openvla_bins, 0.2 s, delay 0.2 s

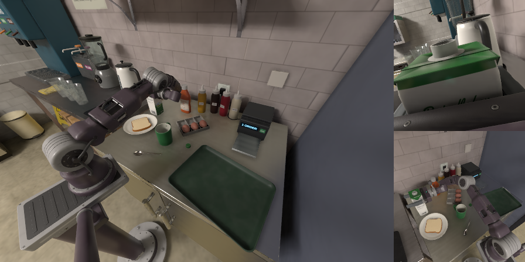R -331 -286 842, -82 -38 42, 57 -55 62, 76. Camera 1394, 0 -74 -67

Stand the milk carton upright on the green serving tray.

126 128 128 128 125 125 177
